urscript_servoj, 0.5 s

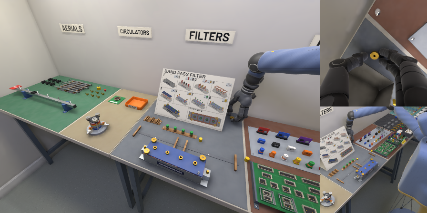R joints 111 24 -127 76 -60 28 -67, 940 -179 25, 1 13 -99, -86 -51 -8, 31, tips 0 -27 177, 15 25 177, -15 26 179. Torso joints 596. Camera 140 24 577, 78 27 -57, 32 -95 0
servoj([1.9301, 0.4187, -2.2120, 1.3332, -1.0447, 0.4952, -1.1646])
rq_move(203)
set_thumb([0.000, -0.027, 0.177])
set_index([0.015, 0.025, 0.177])
set_middle([-0.015, 0.026, 0.179])
set_torso([0.596])

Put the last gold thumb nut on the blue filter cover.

servoj([1.9252, 0.4193, -2.2115, 1.3306, -1.0409, 0.4941, -1.1631])
rq_move(225)
set_thumb([0.000, -0.020, 0.177])
set_index([0.015, 0.021, 0.178])
set_middle([-0.015, 0.017, 0.179])
